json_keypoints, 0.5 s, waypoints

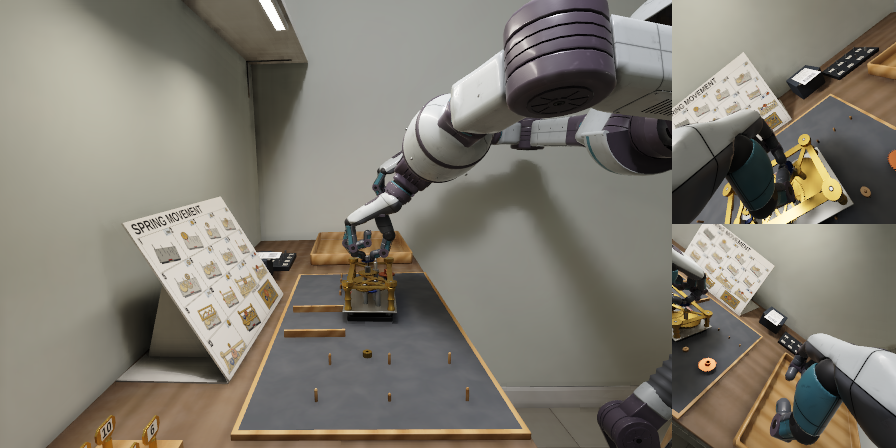R 641 -470 213, 0 0 -100, 100 9 0, 19, tips 24 31 133, 25 86 135, 9 54 93. L 750 -112 108, 3 2 -100, -100 8 -2, 2, tips 24 -40 134, 28 -69 136, 9 -56 80. Base. Camera 794 851 357, 3 -99 -16, -100 -2 -3
{"right": {"points": [641.0, -469.3, 333.4, 621.6, -471.5, 213.4, 660.1, -468.0, 213.3], "thumb": [24.2, 30.7, 132.8], "index": [25.4, 85.6, 135.0], "middle": [8.7, 54.0, 92.6]}, "left": {"points": [747.2, -114.2, 228.4, 739.5, -111.0, 108.2, 761.0, -112.8, 108.7], "thumb": [24.2, -40.4, 133.6], "index": [27.5, -68.9, 135.7], "middle": [8.6, -55.9, 79.7]}, "base": [0.0, 0.0, 0.000]}

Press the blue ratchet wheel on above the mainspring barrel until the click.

{"right": {"points": [640.4, -468.7, 333.0, 621.2, -471.5, 213.0, 659.9, -468.2, 213.0], "thumb": [24.3, 30.9, 132.8], "index": [25.3, 86.0, 134.9], "middle": [8.7, 54.2, 91.8]}, "left": {"points": [741.6, -127.1, 224.7, 738.9, -121.7, 104.5, 758.8, -123.3, 105.6], "thumb": [24.5, -45.2, 131.7], "index": [28.3, -63.7, 132.9], "middle": [8.7, -55.9, 79.9]}, "base": [-0.2, 0.0, 0.001]}
